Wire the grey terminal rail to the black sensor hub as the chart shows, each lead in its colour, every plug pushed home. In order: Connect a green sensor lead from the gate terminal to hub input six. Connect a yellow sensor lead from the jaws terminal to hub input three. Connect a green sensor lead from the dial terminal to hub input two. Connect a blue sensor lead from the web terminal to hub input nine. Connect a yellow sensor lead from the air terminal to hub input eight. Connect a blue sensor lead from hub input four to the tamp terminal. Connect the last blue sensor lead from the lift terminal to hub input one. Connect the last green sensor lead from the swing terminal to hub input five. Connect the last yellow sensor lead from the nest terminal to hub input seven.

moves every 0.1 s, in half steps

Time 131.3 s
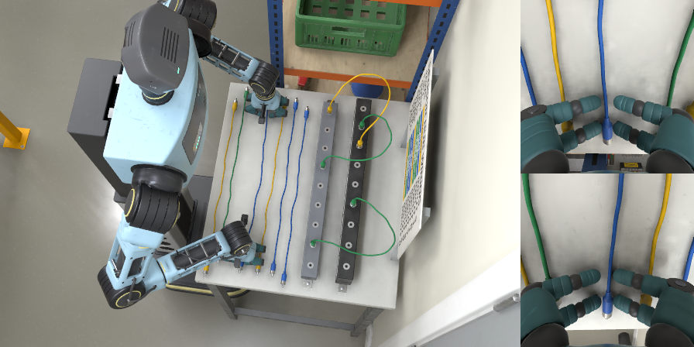C570 R465960353501600500599499484012t519486608i519514608m481514608r481485608e400883321 L484960464501600500401501516012t519514607i519486608m481486608r481514608e419883497

R502514499t500504501i500496501m500496501r500504501 L503514500t500497501i500504501m500504501r500497501
Rt500504501i500496501m500501501r500498501 Lt500497502m500499502r500502502
Rt500504501i500496501 Lt499497502i500504502
Rt500503502i500496502 Lt499497502i500504502
Rt500503502i500497502r500498502 Lt500497502m500497502r500502502
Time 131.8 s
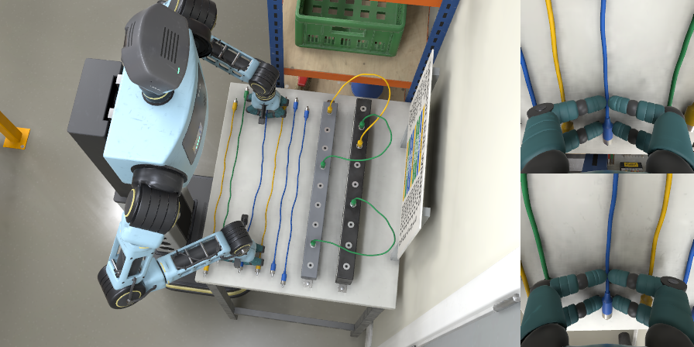C570 R466960353501600500599499484000t519492607i519508607m481513607r481486607e400884321 L484960464501600500401501516000t518508607i519492608m481488608r481514607e419883497

Rt500503502i500497502 Lt500497502i500504502
Rt500501500i500497499m500497500r500503500 Lt500499500i500503499m500503499r500497499
Rt500507495i500488491m500487492r500512493 Lt500494495i500512491m500513492r500487492
Rt500511489i500481482m500480483r500519484 Lt501489490i500519482m500520483r500480484
Rt500513488i500480480m500480481r500520482 Lt501487489i500520480m500521481r500480482
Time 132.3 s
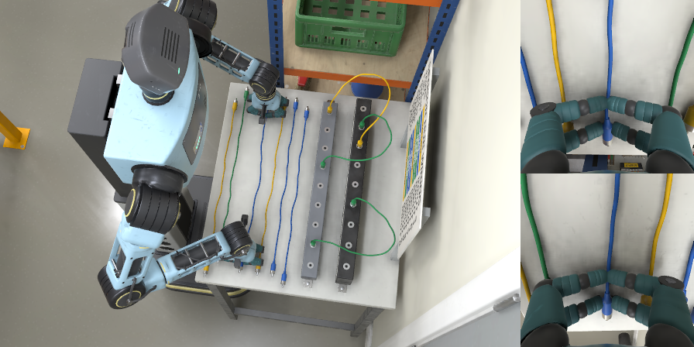C570 R466961353501600500599499484000t519495606i519506606m481511606r481488606e400884321 L484960464501600500401501516000t518506606i519494606m481489606r481512606e419883497

R500508500t500512490i500482482m500481483r500519484 L498510501i500518482m500520482
R498500501t500511491i500482483 L497502500t500488490m500520483
R500492503m500482484 L499494498r500481484
R500482503 L498484497
R501474504 L499474496r500481483
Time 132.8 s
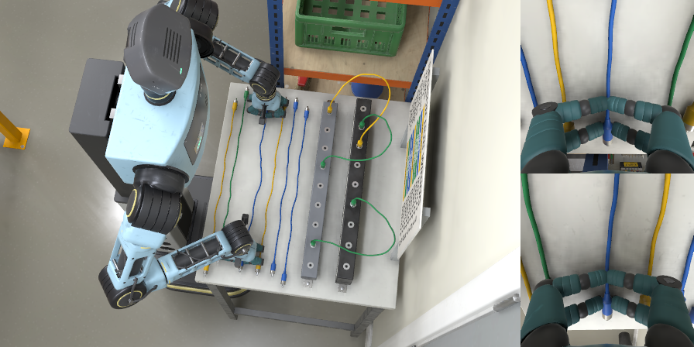C570 R466959353501600500599499484000t519495606i519505606m481511606r481489606e400884321 L484960464501600500401501516000t519505606i519495606m481490607r481512607e419883498

R500474503m500481483 L499474496r500480482
R500478503 L498478497
R501486502 L499486498m500520481
R501494502t500512490r500519483
hold
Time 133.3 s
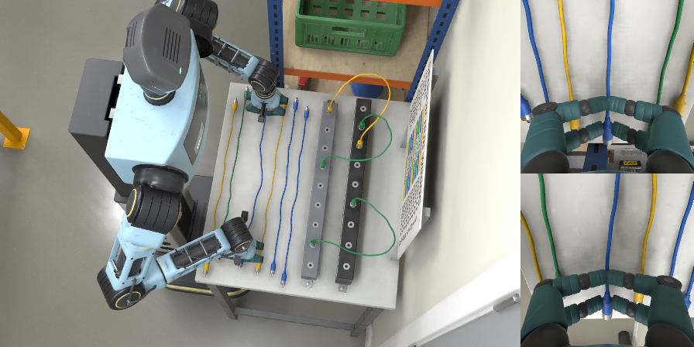C570 R466955353501600500599499484000t519495606i519505606m481511606r481489606e399883320 L484955463501600500401501516000t519505606i519495606m481490607r481512607e418883498

hold
hold
R503490500504502499500 L502492496496498501500
R507476500510506497500 L506482491490496500500
R516460498519508496500 L511468485482492496500e488496494
R522450496525510494500 L516458478475488493500
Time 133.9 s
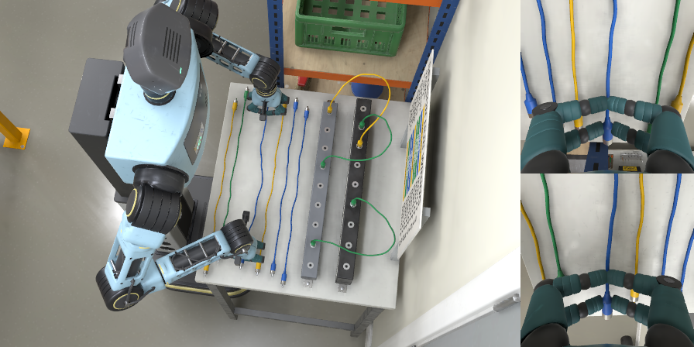C570 R467951354502600506598499481000t519495606i519505606m481511606r481489606e398882319 L485952462501600495401502513000t519505606i519495606m481490607r481512607e417882498

R528440494531512492500 L520450470469484491500
R532434494535514490500 L523446464463482490500
R534434492536516489500 L523448461462480488500
R537440493535514487500 L524450458463480487500
R539446492533514488500 L524456455464478484500
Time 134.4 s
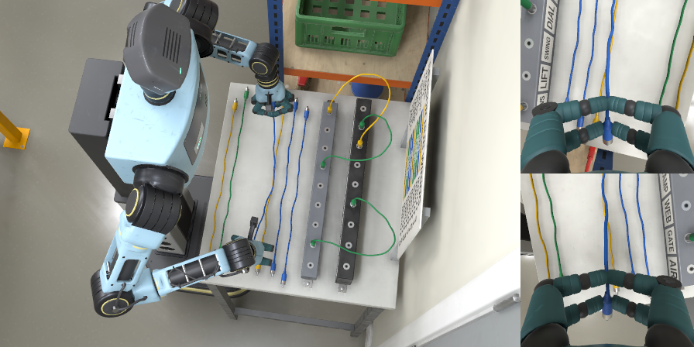C570 R475937353512595531596498471000t519495606i519505606m481511607r481489606e395878315 L491940453512594469401511497000t519505606i519495606m481490607r481512607e412881495

R539450489533512488500 L525460452464478481500i500518482
R539454489532512489500 L525464450464476481500
R539458489531512488500 L522466449466476480500
R541462488529512486500 L524470448467476479500
R539466486528510487500 L524474448470476475500
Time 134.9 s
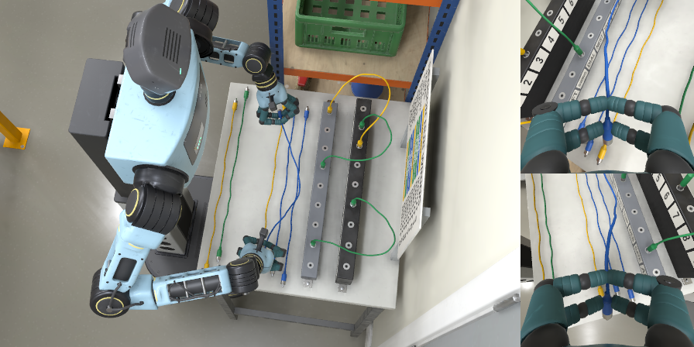C570 R484926351524583551592497461000t519495606i519505606m481511607r481489606e395878315 L497931441532580449406521475000t519505606i519495606m481490607r481512607e405880487

R539470486528510487500 L523476444471476474500
R542474487526510488500 L520478443473474473500
R544476485526510488500 L521480440474474472500
R547476486527510486500 L523482436473474470500
R549476486527510486500 L525484432475476469500
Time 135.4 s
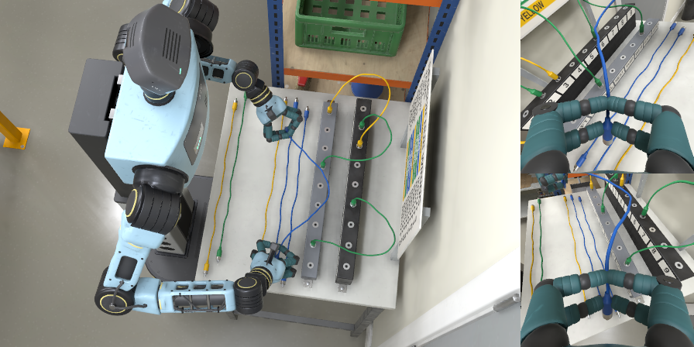C570 R494919347536567565589498454000t519495606i519505606m481511607r481489606e398881317 L503926427558558443419532451000t519505606i519495606m481490607r481512607e398877475

R554476486528510484500 L526484427475476469500
R561476485530512483500 L527484418474476472500
R568476485531514482500 L528484410473474473500
R577476486531514482500 L530486399472476476500
R585478488530514480500 L533490392470478480500
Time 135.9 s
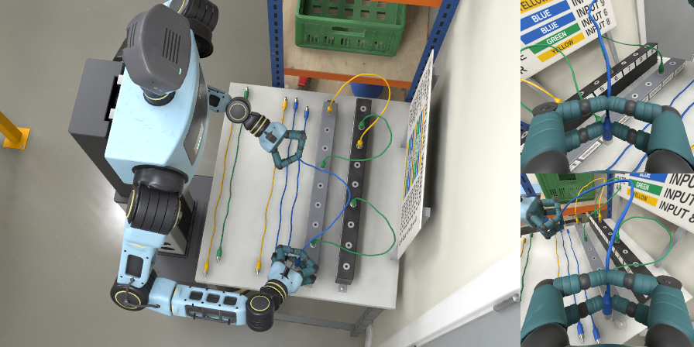C570 R509913344549545575584499445000t519495606i519505606m481511607r481489606e408887321 L510921408579532447439535430000t519505606i519495607m481490607r481512607e401880468

R589482490529514479500 L535492388468482486500
R591486493527516480500 L533496389465484493500
R586494496524514482500 L532504395466488498500
R582502500523514484500 L529512400467492502500
R570516501518514484500m500480482 L524524411470494502500i500519480
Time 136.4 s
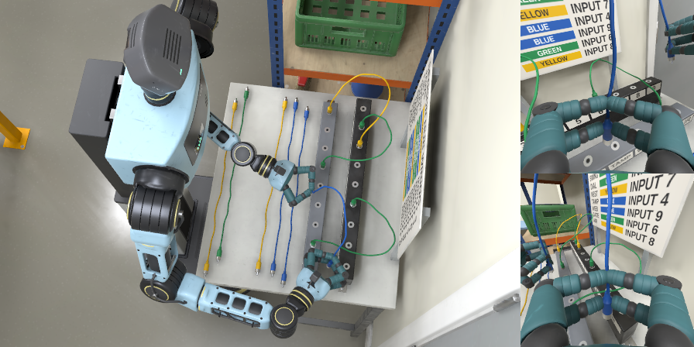C570 R530910341562520576578500437000t519495606i519505606m481511607r481489606e424892326 L518921384587514453451518415000t519505606i519494607m481490607r481511607e417890460

R558528505515512487500 L518534423472496503500
R542540507512510489500 L512544442478500501500
R528544507509508491500 L506548461483504500500
R513542508505508494500 L502546479490504500500
R504536509502506496500 L500538490493504500500
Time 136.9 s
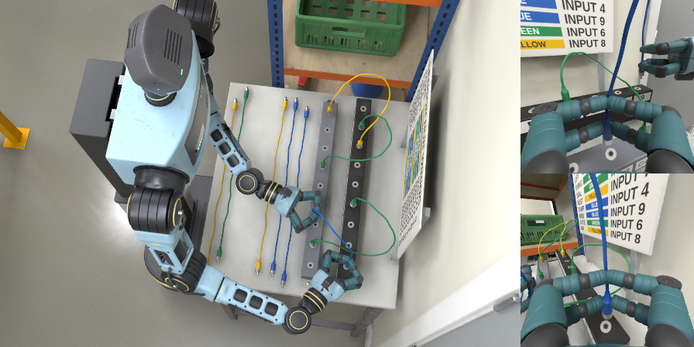C570 R540918342568506573573500431000t519495606i519505606m481511607r481489606e434894332 L521930371588506452452503412000t519505606i519494607m481490607r481511607e436895456

R499522506 L499524496
R498510504
hold
hold
hold
hold
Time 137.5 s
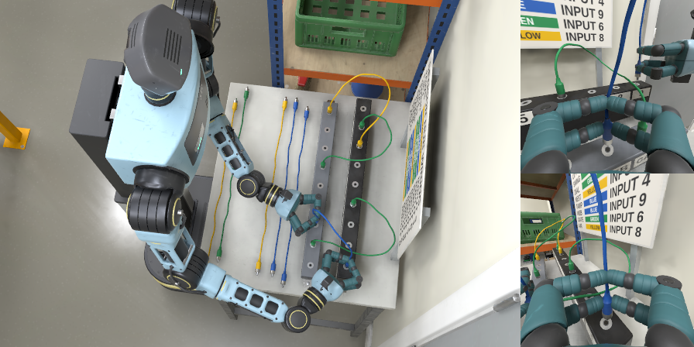C570 R540921343570506572572499430000t519495606i519505606m481511607r481489606e435894333 L521933370587506451451502413000t519505606i519494607m481490607r481511607e439895456

hold
L497498502
R497498502
hold
L497500502
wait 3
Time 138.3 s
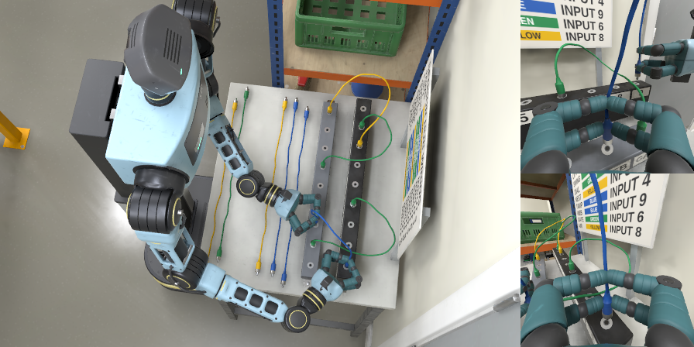C570 R540921343570506572572499430000t519495606i519505606m481511607r481489606e435894333 L521933370587506451451502413000t519505606i519494607m481490607r481511607e439895456

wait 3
R498502504 L500504503
R498508504 L500510503
R498510504 L500512503
R497510502 L498510501
R497508502 L498510501
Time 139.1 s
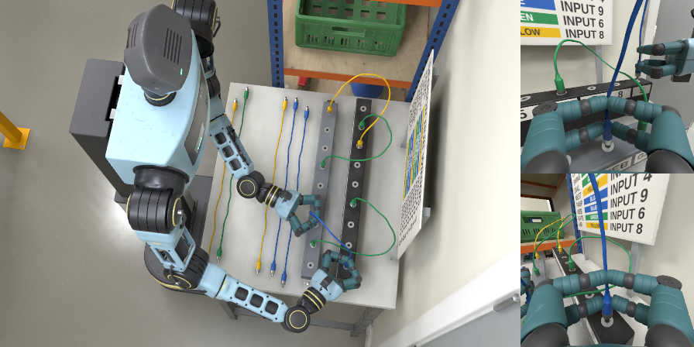C570 R539923343570506572572499430000t519495606i519505606m481511607r481489606e435894334 L521936370587506451451502413000t519505606i519494607m481490607r481511607e440896456

R498508501 L498510501
R500508503 L498510501
R500510503i500482482 L500508503
hold
L498506501
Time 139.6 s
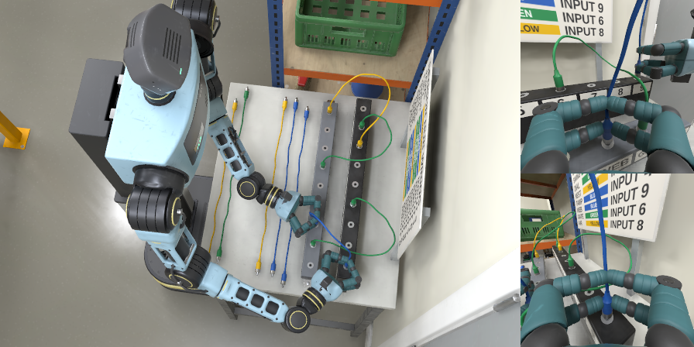C570 R539925343570505572572499430000t519495606i519505606m481511607r481489606e437894334 L521937370587505451451502413000t519505606i519495607m481489607r481511607e442895455

hold
hold
hold
R498508501 L500508503
R498512501 L500512503
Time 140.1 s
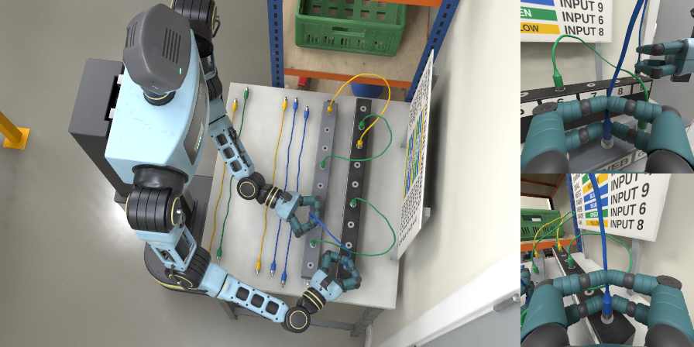C570 R539925343570506572572499430000t519495606i519505606m481511607r481489606e437894334 L521937370587505451451502413000t519505606i519495607m481489608r481511607e442895455

R498514501 L500514503
R498516501 L497516502
R498516501 L498518501
R498518501 L500518503
hold
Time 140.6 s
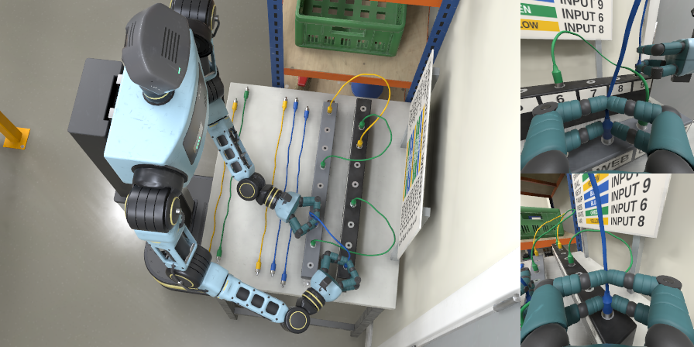C570 R539927343570506572572499430000t519495606i519505606m481511607r481489606e438894334 L521939370587505451451502413000t519505606i519495607m481489608r481511607e443895454

hold
Rm500480481
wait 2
R498508501 L498508501
R498504501 L498504501
Rt500506494i500488488m500485487r500514489 Lt500493494i500513487m500515487r500485488
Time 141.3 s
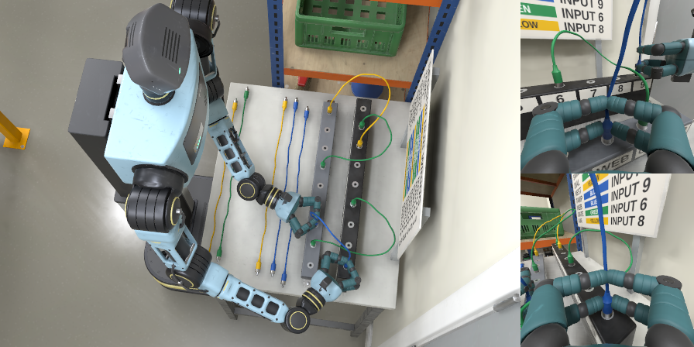C570 R539927343570506572572499430000t519495606i519505606m481511607r481489606e437894334 L521939370587506451451502413000t519505606i519495607m481489608r481511607e443895454

Rt500496500i500501498m500497497r500503498 Lt500504500i500499497m500503496r500496497
Rt500488503i500512502m500506501r500494502 Lt500512502i500489501m500494501r500506502
Rt500487504i500514503m500507502r500493503 L500504503t500513503i500487502m500493501r500507502
Rt500488503i500514503m500507502r500493503 Lt500511503i500486503m500493501r500507502
Rt500495501i500507501m500504501 Lt500504501i500492502
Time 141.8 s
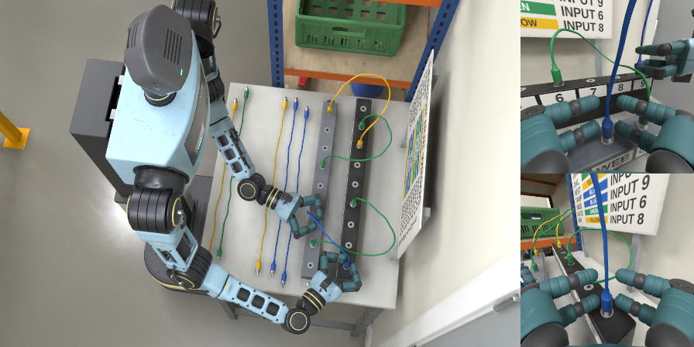C570 R539928343570506572572499430021t519481609i519518609m481518609r481482609e437894334 L521940370587506451451502413021t519519609i519482609m481482609r481518609e443896454

Rt500499500i500502500m500501500r500499500 Li500498500m500499500r500501500
R496496501i500499500 L494498505t500499500i500501500
R488494494t500501500 L484494509m500501500
R479488481t500501500 L472488516501500502500
R468476469495498504500 L458474523504500505500
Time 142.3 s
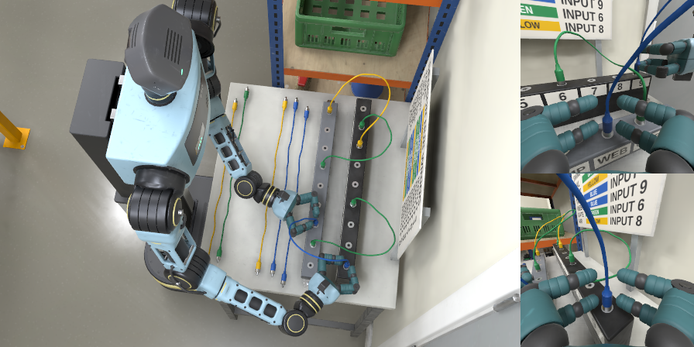C570 R537926340570506572572499430021t519482609i519519609m481518609r481482609e436894333 L518938371587507451451502413020t519518609i519482609m481482609r481518609e440896456

R459462463490496507500 L449460532509500509500
R443456472481492509500 L450450546519504509500e397482545
R433458487474488512500 L454444563528512507500
R428470506468486511500 L462450577531520502500
R425482520465486510500 L470458584530524498500
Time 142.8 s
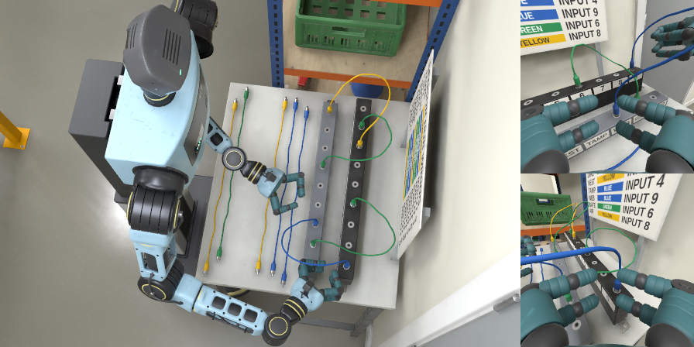C570 R523918336563525573577493436021t519482609i519518609m481518609r481482609e421892326 L508928384581522446443514419020t519518609i519482609m481482609r481518609e416890465

R426494527466488508500 L475466588530528493500
R427498529465488506500 L479472590531530492500
R428504530466488508500 L483478592531530495500
R430508529465488510500 L484486593532528499500
R436514527465488513500 L488494593532526506500
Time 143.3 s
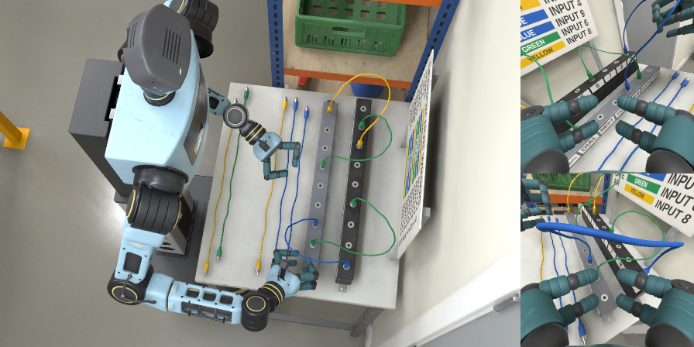C570 R507920342555550567583482446021t519482609i519518609m481518609r481482609e404887324 L503923404568534435427533440020t519518609i519482609m481482609r481518609e402881474

R443518524466488515500 L491502593533524511500
R452520523467488516500 L496508590532522516500
R457522519467490516500 L500512584533520521500
R465522516469490518500 L502516580534518522500
R469522515470492517500 L504520576535516524500
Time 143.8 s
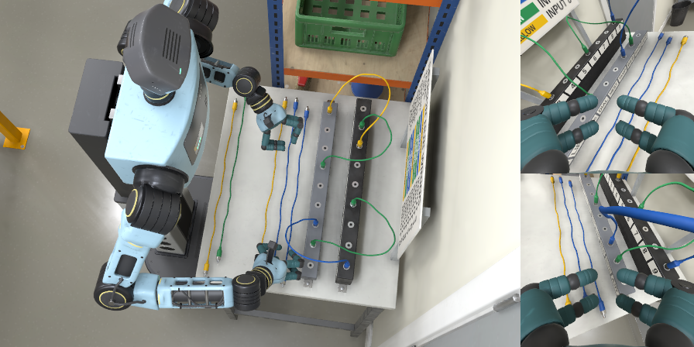C570 R496925347542572555589481458021t519482609i519518609m481518609r481482609e397882320 L501925423551559437414534463020t519518609i519482609m481482609r481518609e402879480

R472522513473492517500 L503522572535516524500
R475522510473492517500 L504524566536514523500
R480524510473492517500e514502492 L504524564536514523500
R480524510475492516500 L506526562536514523500
R480524510475492516500 L505528561538514522500
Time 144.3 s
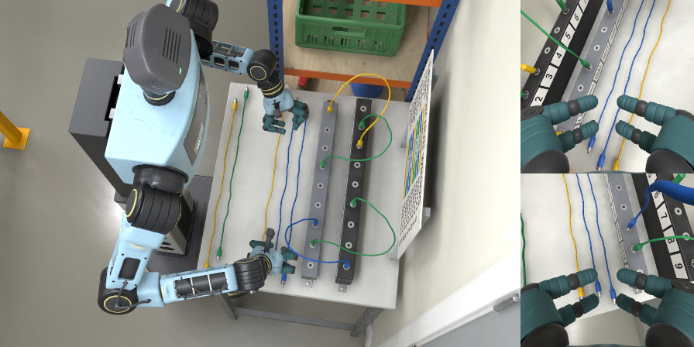C570 R490931349528587541593485467021t519482609i519518609m481518609r481482609e399881317 L502931438531581451405526483020t519518609i519482609m481482609r481518609e410883487

R479526508475492516500 L502528560537516520500
R479528508473492514500 L499528560539516519500
R478530506473492514500 L498530561537516517500
R476532508472492516500 L495534558539516516500
R475536506472492516500 L493538555536518516500
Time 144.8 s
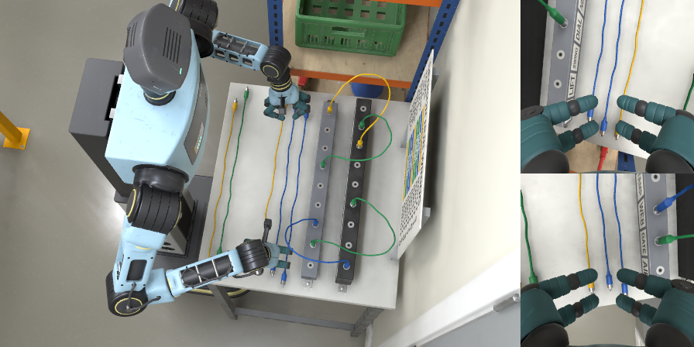C570 R485938350515596522597490476021t519482609i519518609m481518609r481482609e403882316 L501939452515596475401515502020t519518609i519482609m481482609r481518609e421886494

R473540507472492516500 L489540553536518516500
R473544507475492516500 L487542549533518515500
R471546508476494515500 L482544543529516513500
R475544506481496514500 L480542534523514511500
R476538505484496512500 L481538521517510510500
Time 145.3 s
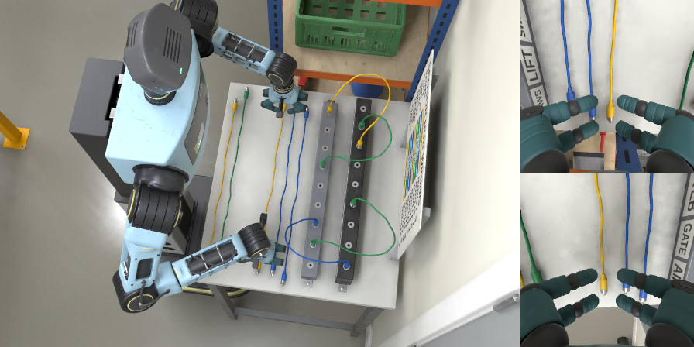C570 R479948351503600504598498482021t519482609i519518609m481518609r481482609e407885319 L497949462503600496401503517020t519518609i519482609m481482609r481518609e428886498

R481532501489498508500 L482530513510506507500
R488520501494498505500 L489518505506502505500
hold
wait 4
R499500498 L499500498
hold
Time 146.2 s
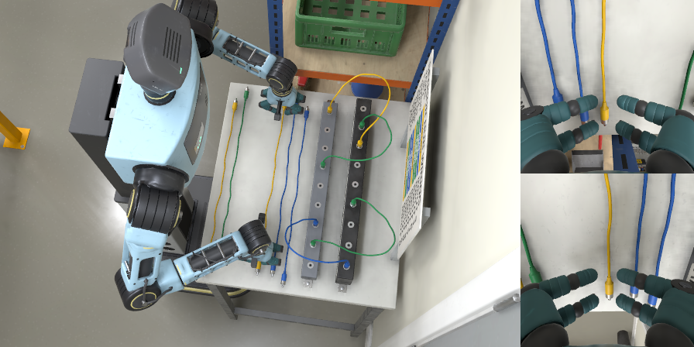C570 R477952351500600500599500483021t519482609i519518609m481518609r481482609e408886320 L495952463499600500402499518020t519518609i519482609m481482609r481518609e429886498

hold
hold
R497516500 L499514498
R497530500500498500500 L500528497499498498500
R497540500 L500536497
R498538501 L499534498
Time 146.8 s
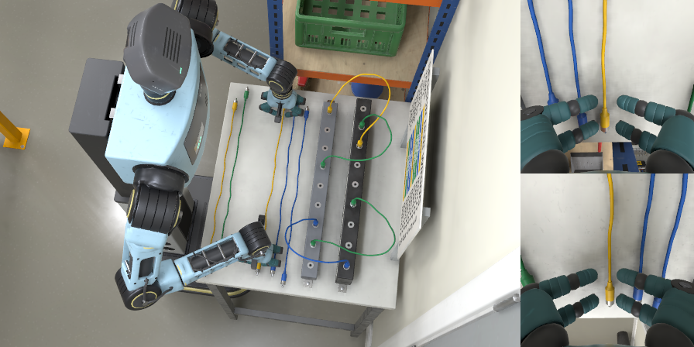C570 R477956351499600500599501484021t519482609i519518609m481518609r481482609e408887320 L496956463500600500402500517020t519518609i519482609m481482609r481518609e429887497

R494530502 L493528500502498499500
R491520501 L487518502
L484510502
R493508500 L484508502
Rt500498501r500499501
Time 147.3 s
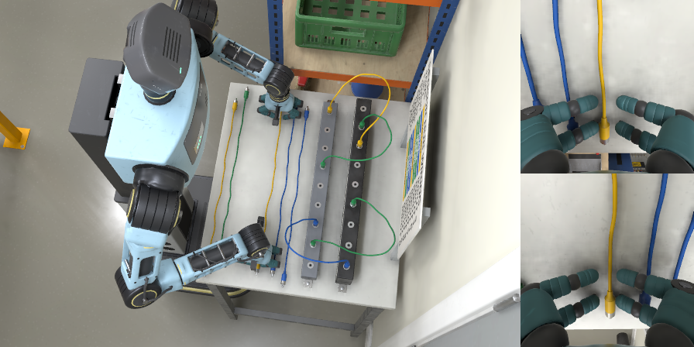C570 R476960351500600500599500484019t519483608i519518608m481518608r481483608e408887321 L494960463500600500401500516018t519517608i519482608m481482608r481518608e428887497

Rm500501501 Li500499501r500501501
Rm500501502r500498502 Lt500502501m500499501
Lt500502502
Rt500497502i500501502 Lt500503502i500499502m500499502r500502502
R496508501498498501500r500497502
R496510501498496501500 L497510502
R497514500498494501500m500501502r500497502 L497514502498498501500t500503502i500498502r500502502
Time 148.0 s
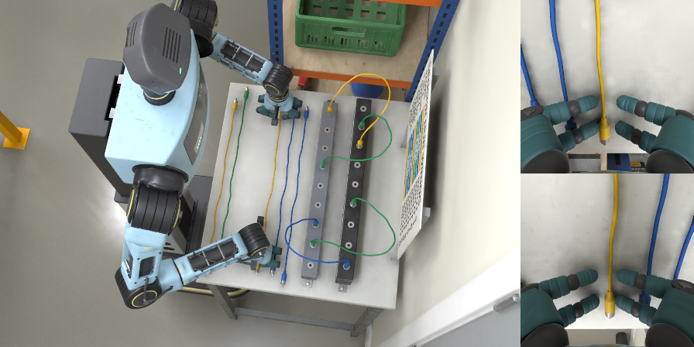C570 R476960351500600500599500485019t519482608i519518608m481517608r481482608e408887321 L493960463501600500401501516019t519518608i519482608m481482608r481518608e427887497

hold
Rt500503502i500496502m500496502r500503502 Lt500497502i500504502m500504502r500497502
Rt500504501i500496501m500496501r500504501 Lt500496501i500504501m500504501r500496501
R497514500500498500500i500496501m500496501 L498514501t500496501i500504501m500504501
Rt500504501i500496501m500496501r500504501 Lt500496501i500504501m500504501r500496501
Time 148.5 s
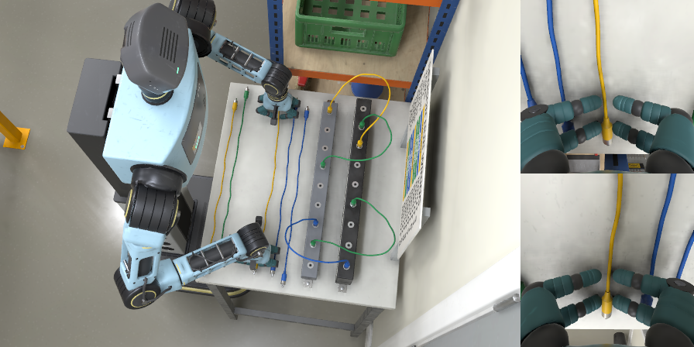C570 R476960351500600500599499487011t519487608i519513608m481513608r481486608e409887321 L493960463501600499401501516011t519513608i519486608m481486608r481514608e427887497

Rt500504501i500496501m500501501r500501501 Lt500496501i500504501m500502501r500496501
Rt500504501i500496501r500498501 Lt500496501i500504501m500499501r500501501
Rt500504501i500496501 Lt500496501i500504501
Rt500503502i500497502r500498502 Lt500496501i500504501
Rt500503502i500497502 Lt500497502r500502502
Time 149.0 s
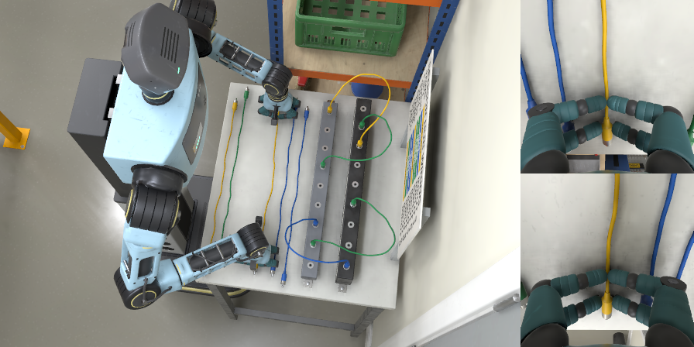C570 R476960351501600500599499487000t519493607i519508608m481513607r481486607e408887321 L493960463500600499401501516000t518507608i519492608m481487607r481513607e427887497

Rt500503502i500497502 Lt500496502i500504502
Rt500501499i500497498m500497499r500503499 Lt500498499i500504498m500504499r500496499
Rt499507495i500488491m500487492r500513492 Lt500493494i500513490m500513491r500487491
Rt499511490i500481482m500480483r500520484 Lt500488488i500519481m500521482r500480482
Rt499513489i500480481m500480482r500520482 Lt500487488i500520480m500521482r500480482
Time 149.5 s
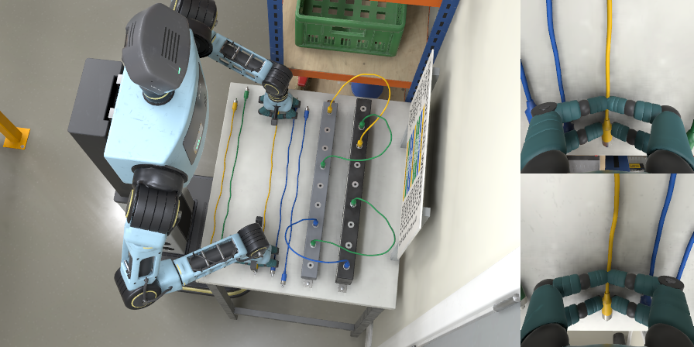C570 R476961351500600500599500487000t519495606i519506606m481511606r481488606e408887321 L493961463500600499401500516000t519505606i519495606m481489606r481511606e427887497

R500508500m500481483r500519483 L501508502i500518482m500520483
R498500501i500482483r500519484 L500500500t500488490i500518483m500519484r500481484
R500492503 L500492500
R500482503 L500482497500500500500
R501474504m500481483 L499474496
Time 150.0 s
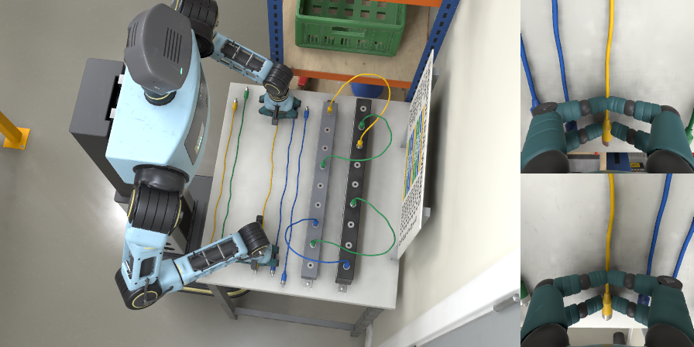C570 R476959351500600500599500487000t518495606i519505606m481511606r481489606e408887321 L493959463500600500401500516000t519505606i519495606m481489607r481511606e427887497

R498472504r500519483 L498474497
R498476504 L498476497m500520482
R500486503
L499494498
Lr500480482
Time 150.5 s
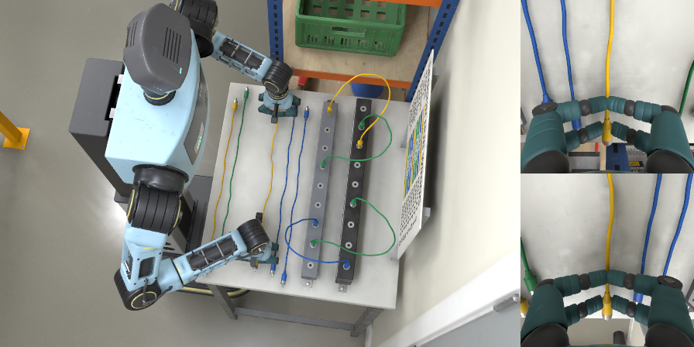C570 R476955352500600500599500487000t518495606i519505606m481511607r481489606e408887320 L493955462500600500401500516000t519505606i519495606m481489607r481511607e426886498

hold
hold
R500488500504502499500 L500490497496498501500
R503476498510504497500 L504476492491496501500
R509460496516508495500 L511460487487492502500
R512448493522510494500 L516448481482488503500
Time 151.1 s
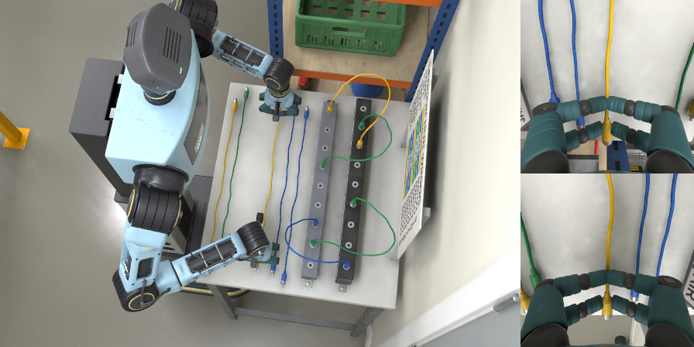C570 R477951352502600505599499485000t518495606i519505606m481511607r481489606e407885319 L494951461499600495401500513000t519505606i519495606m481489607r481511607e427886498

R516436491530514490500 L520436473477482502500e501510482
R519428489536516489500 L524428468474480502500e502514476
R521428485538516487500 L530426463474476499500
R524430482537516486500 L532428459478474496500
R525436480538518485500 L537434456481472494500
